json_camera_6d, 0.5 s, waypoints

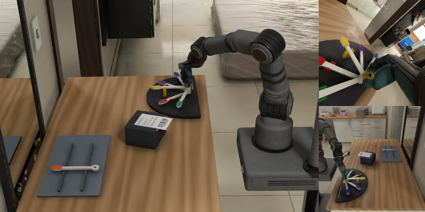R 111 -95 2022, 2 86 50, -31 -47 82, 23, tips 14 21 104, 21 57 105, 5 57 105. Base. Camera 1852, -3 -86 -50
{"arm": {"position": [0.111, -0.095, 2.022], "rotation": [-0.949, 0.177, -0.260, -0.314, -0.472, 0.824], "gripper": 0.023, "thumb": [0.014, 0.021, 0.104], "index": [0.021, 0.057, 0.105], "middle": [0.005, 0.057, 0.105]}, "base": [0.000, 0.000, 0.000]}

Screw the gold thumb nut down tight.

{"arm": {"position": [0.110, -0.094, 2.022], "rotation": [-0.675, -0.354, 0.648, 0.738, -0.358, 0.573], "gripper": 0.008, "thumb": [0.015, 0.032, 0.101], "index": [0.019, 0.050, 0.104], "middle": [0.006, 0.052, 0.104]}, "base": [0.000, 0.000, 0.000]}
